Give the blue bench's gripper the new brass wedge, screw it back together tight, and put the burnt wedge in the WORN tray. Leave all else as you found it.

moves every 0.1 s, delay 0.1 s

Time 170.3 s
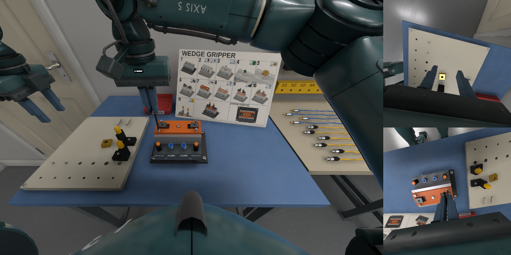C543 R475551321500600503403501475004e548508305 L395559328500600501501499600046e371519259 E500543

R503500503500441500500
R503499503500449500500
R501494501500490500500
R499489498500534499500e496485494
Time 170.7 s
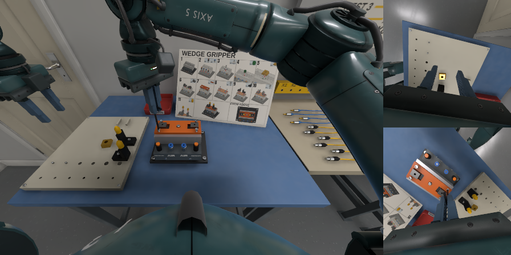C543 R476550322498600501446500416004e549511307 L395559328500600500501500600046e371519259 E500543

R497491497501554499500
R496497497501557500500
R496500499500558501500
R496500500499558501500
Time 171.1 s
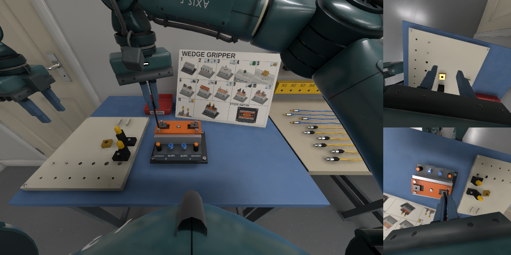C543 R475548321501600503402501478004e546505304 L395559328500600501501499600046e371520259 E500543

R496499500499558501500
R497500501500558500500e494488492
R497500502500558500500
R497500502500558500500
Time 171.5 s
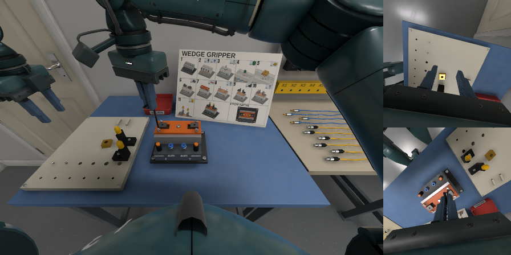C543 R473547322502600501421501561004e543500301 L395559328500600500501500600046e371519259 E500543

R498500504500558501500
R499500504501558501500
R500500504500558500500
R500499503500558500500e496489492
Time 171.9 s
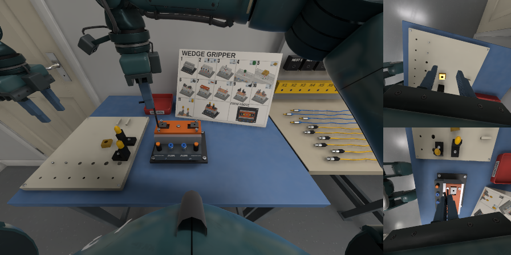C543 R472547323502600500496500600004e542497299 L395559328500600501501499600046e371519259 E500543

R501500503500558500500
R502499503500558501500
R503500503500558501500
R503500503500558500500e500488491
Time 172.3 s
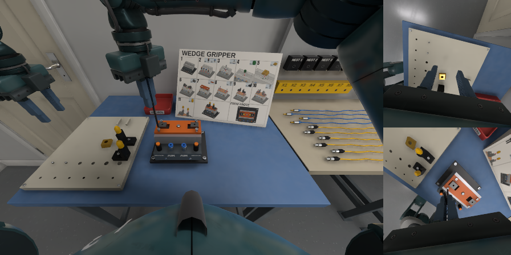C543 R473547325501600498574501567004e542493296 L395559328500600500501500600046e371519259 E500543

R503500501500558500500
R503499500500554500500
R502500501499534500500
R501500501499512500500
